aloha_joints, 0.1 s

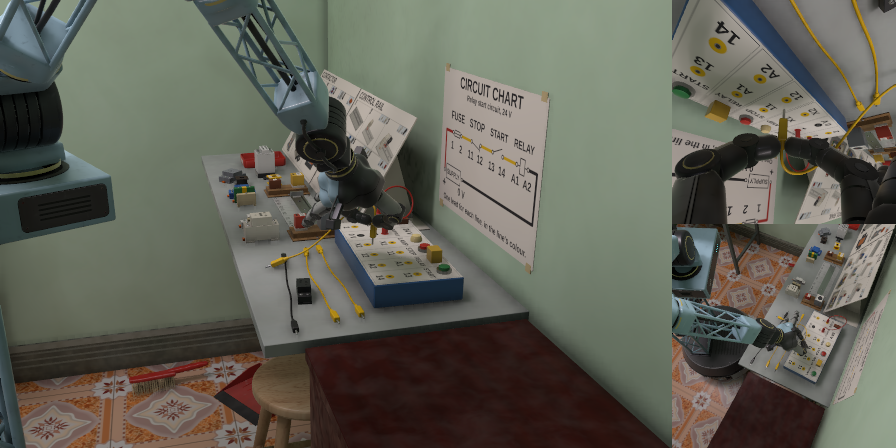R joints 87 50 54 126 -5 4 -158, 604 -282 119, 61 23 -76, -38 93 -2, 3, tips 0 -16 158, 30 126 155, 0 11 160, -30 125 157. Torso joints 567. Camera -226 -1225 565, 58 74 -34, 79 -62 0
[1.517, 0.870, 0.946, 2.204, -0.095, 0.065, -2.753, 0.02, 0.000, -0.016, 0.158, 0.030, 0.126, 0.155, 0.000, 0.011, 0.160, -0.030, 0.125, 0.157, 0.567]

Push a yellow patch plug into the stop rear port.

[1.534, 0.978, 0.978, 2.179, -0.119, -0.021, -2.763, 0.00, 0.000, -0.009, 0.154, 0.030, 0.126, 0.155, 0.000, 0.000, 0.154, -0.030, 0.127, 0.155, 0.568]
